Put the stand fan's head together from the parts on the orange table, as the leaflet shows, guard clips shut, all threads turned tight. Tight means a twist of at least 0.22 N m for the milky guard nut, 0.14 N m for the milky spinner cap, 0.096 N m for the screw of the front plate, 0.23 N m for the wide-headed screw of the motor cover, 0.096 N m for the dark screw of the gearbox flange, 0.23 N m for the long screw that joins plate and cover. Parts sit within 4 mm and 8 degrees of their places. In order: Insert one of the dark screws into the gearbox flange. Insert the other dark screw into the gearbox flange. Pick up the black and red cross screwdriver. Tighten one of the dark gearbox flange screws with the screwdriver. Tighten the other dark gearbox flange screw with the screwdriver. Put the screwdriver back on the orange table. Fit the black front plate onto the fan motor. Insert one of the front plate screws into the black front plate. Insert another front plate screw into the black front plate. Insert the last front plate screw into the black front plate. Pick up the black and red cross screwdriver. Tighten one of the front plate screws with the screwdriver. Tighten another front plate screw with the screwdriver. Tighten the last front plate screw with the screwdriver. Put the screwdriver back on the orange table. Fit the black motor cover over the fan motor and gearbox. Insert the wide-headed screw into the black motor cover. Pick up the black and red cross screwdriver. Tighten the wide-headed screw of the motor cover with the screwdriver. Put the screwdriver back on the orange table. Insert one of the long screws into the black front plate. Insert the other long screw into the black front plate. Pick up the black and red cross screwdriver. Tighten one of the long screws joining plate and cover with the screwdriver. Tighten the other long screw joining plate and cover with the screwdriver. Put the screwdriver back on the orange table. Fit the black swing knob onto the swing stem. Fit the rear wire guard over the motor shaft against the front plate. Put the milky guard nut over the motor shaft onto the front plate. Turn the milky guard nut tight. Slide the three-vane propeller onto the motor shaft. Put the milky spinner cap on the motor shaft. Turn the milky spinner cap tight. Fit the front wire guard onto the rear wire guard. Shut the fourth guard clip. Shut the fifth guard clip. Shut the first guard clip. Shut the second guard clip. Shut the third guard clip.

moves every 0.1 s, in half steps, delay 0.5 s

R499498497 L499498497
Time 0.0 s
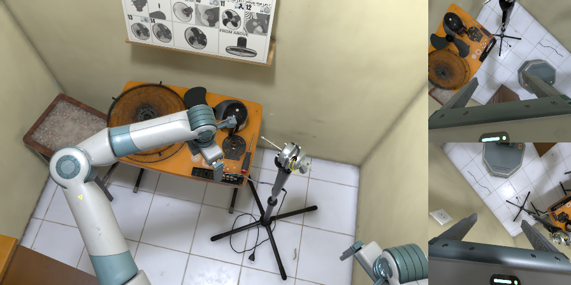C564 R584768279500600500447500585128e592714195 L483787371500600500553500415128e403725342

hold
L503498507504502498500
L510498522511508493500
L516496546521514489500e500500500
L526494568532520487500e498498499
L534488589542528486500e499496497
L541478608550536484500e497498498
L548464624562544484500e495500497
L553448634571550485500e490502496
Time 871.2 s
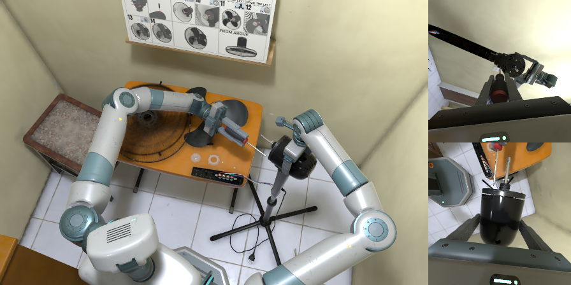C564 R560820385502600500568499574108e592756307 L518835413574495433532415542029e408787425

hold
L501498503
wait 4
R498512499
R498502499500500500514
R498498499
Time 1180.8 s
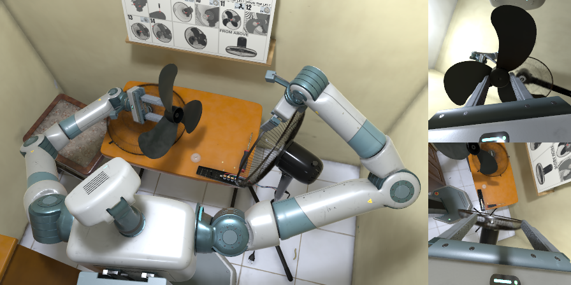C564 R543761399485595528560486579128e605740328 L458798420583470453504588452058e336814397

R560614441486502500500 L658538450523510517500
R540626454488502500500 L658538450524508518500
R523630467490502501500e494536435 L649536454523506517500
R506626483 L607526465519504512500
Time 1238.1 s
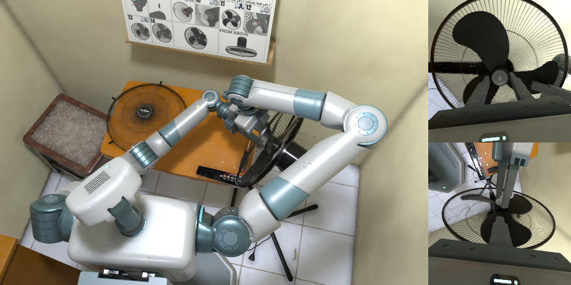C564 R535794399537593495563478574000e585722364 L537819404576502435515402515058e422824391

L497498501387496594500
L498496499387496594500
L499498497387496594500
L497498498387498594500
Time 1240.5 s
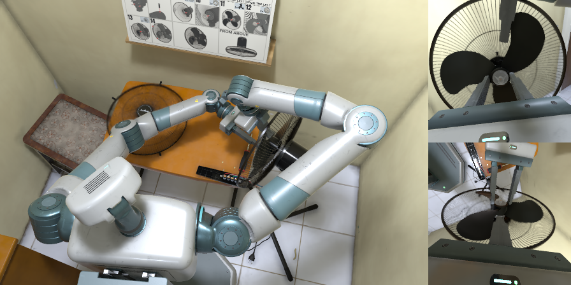C564 R535794399537593495563478574000e585721364 L537819404577502436438477425058e410809407

hold
hold
L497498498500500500496
hold
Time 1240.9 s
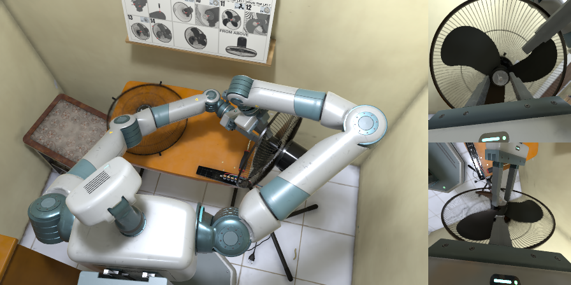C564 R535794399537593495563478574000e585721364 L537819404576503436451437440058e410805409

L497496498500500500496
hold
L498496496501500498496
L498496496
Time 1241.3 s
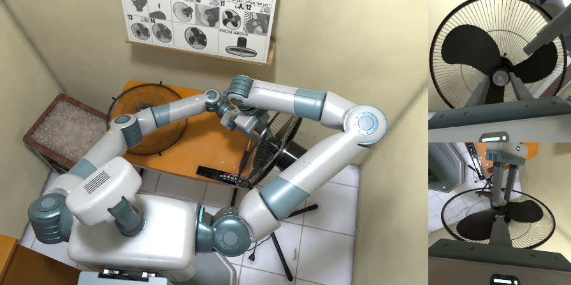C564 R535794399537593495563478574000e585721364 L537819404576502435451436441054e410805409

hold
L499494497500500500496
L499498497500500500496
L499500497500500500496
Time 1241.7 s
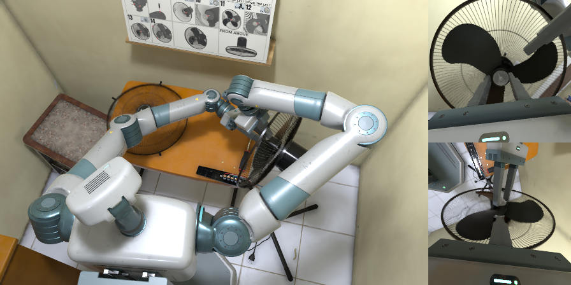C564 R535794399537593495563478574000e585721364 L537819404576503435452436440050e410805409

hold
hold
L498500496500500500496
hold
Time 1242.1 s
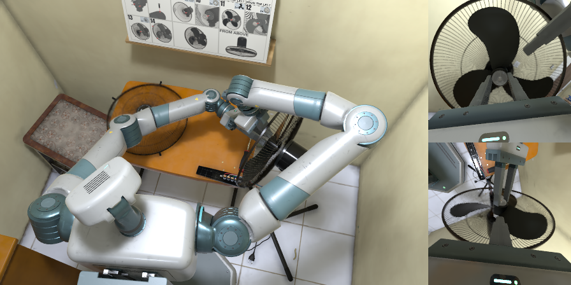C564 R535794399537593495563478574000e585721364 L537819404576502435451436440043e410805409

hold
L498500496537500471500
L498500496572502441500
L498500496601502417500
L499500497612504407500
L499498497617504403500
L499498497618504402500
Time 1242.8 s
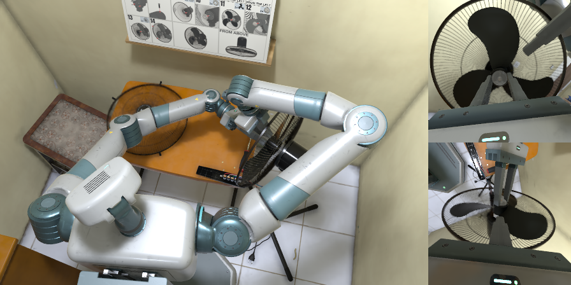C564 R535794399537593495563478574000e585721364 L537819404576502436450439438043e410806409

L499498497618502402496
L499498497618502402500
L499498497619502400500
L499498497619504400500
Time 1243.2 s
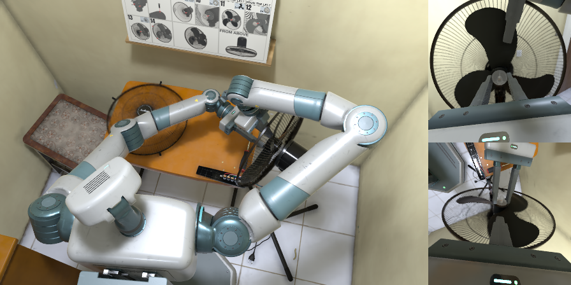C564 R535794399537593495563478574000e585721364 L537819404576503435436519425041e411810406

L499498497619504400500
L499498497616504400500
L498498496616504400500
L498498496617504399500
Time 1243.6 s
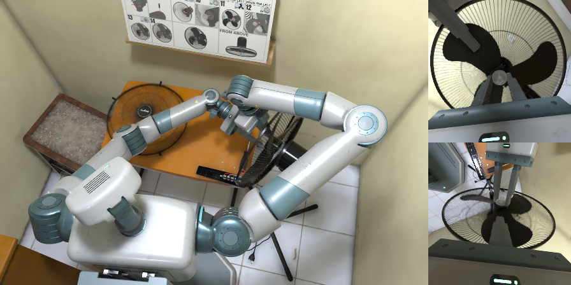C564 R535794399537593495563478574000e585721364 L537819404576503436459580455041e413814403

L498498496619504400500
L498498496619504400500
L498498496618504402500
L498498496618504402500
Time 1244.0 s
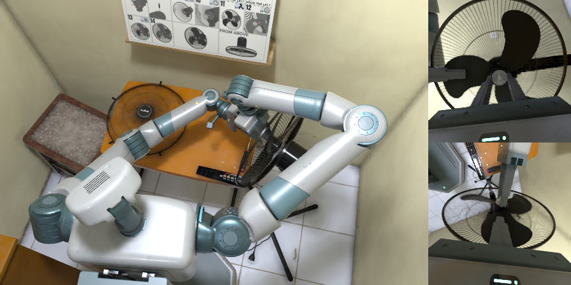C564 R535794399537593495563478574000e585721364 L537819404576503436510598516041e415818399

L498498496618504402500
L498498496613504406500
L498498496584504430500
hold
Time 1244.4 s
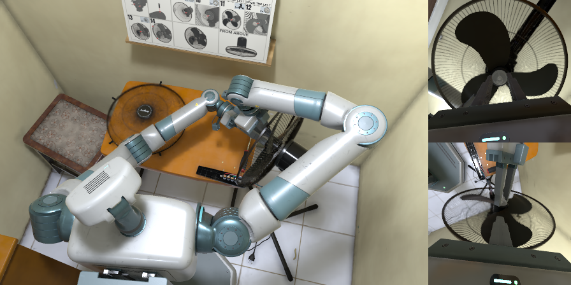C564 R535794399537593495563478574000e585721364 L537819404577503436553551567041e417821396

hold
hold
hold
hold
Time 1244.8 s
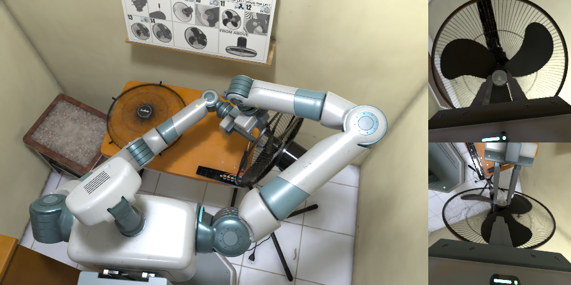C564 R535794399537593495564478574000e585721364 L537819404577502436562477575041e419823394

L496496495499502502500
L496496495495500504524
hold
L498496496496500502500
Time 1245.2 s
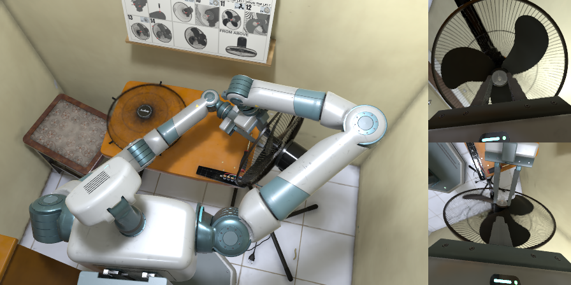C564 R535794399537593495564479574000e585721364 L537819404577502436561467572042e419823393

R499498497498500499500
hold
hold
hold
R481488507512496515500 L465500507e483510501
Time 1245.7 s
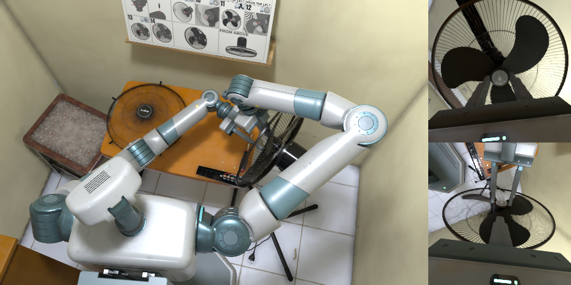C564 R535794399537593495564478574000e585721364 L537819404577502436561469573066e419823393

R465474518524492529500 L433506517500500504503
R455446519530490535500 L402520533494496517500
R455420512528492531500 L388530543487490536500
R462394500520494522500 L384542557479482556500
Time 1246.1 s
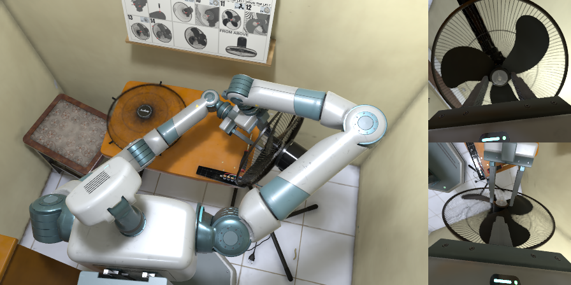C564 R535794399537593495563479574000e585721365 L537819404577502436561470573066e419823394

R475378491510496514500e503460462 L388548567474474571504
R500370488503498514500e509466451 L391552573470468578500
R527374486500498519528e524486435 L394552575466462580503
R563396478500498526500 L393552577463454578500
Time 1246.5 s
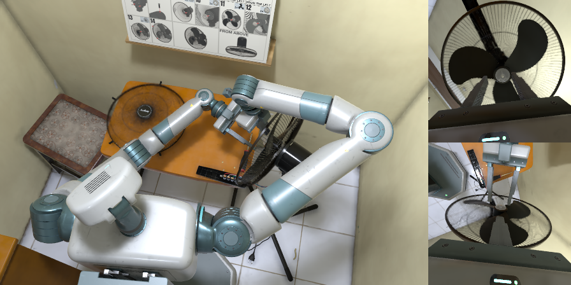C564 R531790401524597506564479574000e589722357 L528821407577505437562474574069e408826395

R591428465501498529540 L391550576461448577503
R609468450500498526537 L390548575460444576500
R614498439500498523540 L387546576459438573500
R617520434499498521537 L385546574458434571500e422450522
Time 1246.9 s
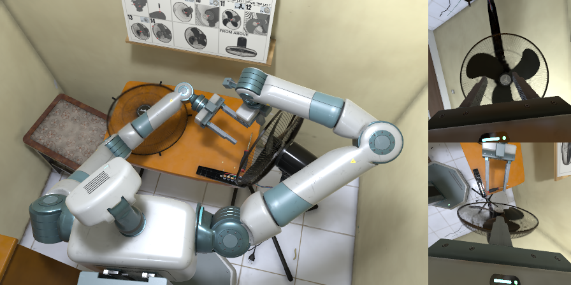C564 R528769401514598513564481575000e591717349 L508830420580530447552512585076e389823402

R613534432500498519540 L383544573458428568505
R605552434499498516524 L383542573458424563500
R591574441500498514508 L383542571459420562503
R565598453 L380540571458416559500
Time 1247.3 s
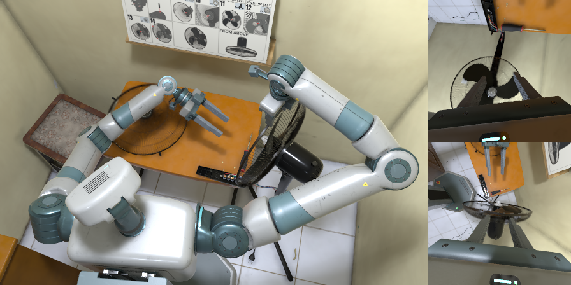C564 R542761396500599513565490575078e601728332 L494837430576550460519542589079e373815408

R538616465500500504500 L379538569460412557500
R520626475 L379536569462408554500
R510632480 L380532567464404550500
R506634483e494554442 L381530562465400549500
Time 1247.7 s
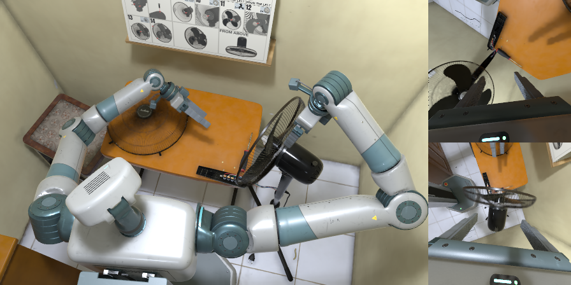C564 R559767386489598513565497576128e607745313 L476844442567570474467559574087e361807410

R503626483e493550451 L380528560468396548500
R501592487 L381528558470394545500
L381526558474392542500
L381526555477390540500
